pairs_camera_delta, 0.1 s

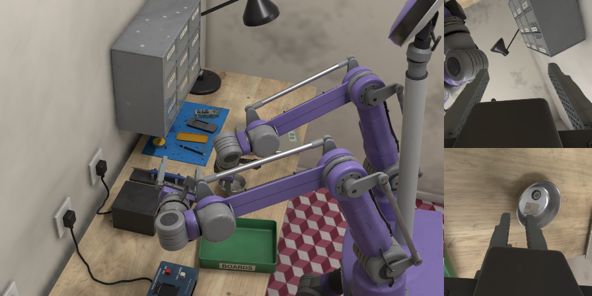R 23 113 1887, 4 48 88, 19 -87 46, 20. L -105 48 1573, 3 -58 81, -93 -32 -20, 80. Camera 1367, 4 -77 -64

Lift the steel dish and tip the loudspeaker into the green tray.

R: position x=+0 y=+12 z=+21 rotation rx=+0.0 ry=-0.8 rz=-0.6
